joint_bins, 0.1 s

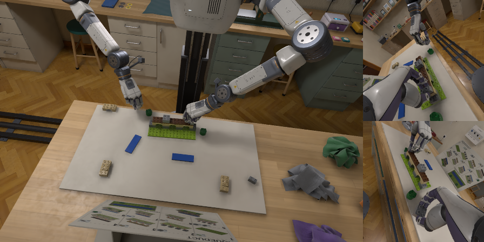R joints 8 75 -61 122 21 -24 33, 329 -263 62, 0 0 -100, 77 64 0, 26, tips 15 26 124, 23 67 125, 7 66 125, -10 42 56, -22 41 51. L joints 89 20 -141 104 21 -5 58, 399 14 80, -1 -3 -100, -10 99 -3, 11, tips 15 -33 124, 24 -58 126, 6 -59 125, -10 -43 56, -22 -42 51. Torso joints 857. Base. Camera 1040 -44 851, -63 1 -78, -9 99 9

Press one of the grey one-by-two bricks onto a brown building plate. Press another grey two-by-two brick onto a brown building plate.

130 132 129 134 131 125 128 29 128 128 128 128 128 128 128 128 128 128 128 128 128 128 128 128 128 128 128 128 128 128 0 127 133 129 128 126 129 128 126 129 128 128 128 128 128 128 128 128 128 128
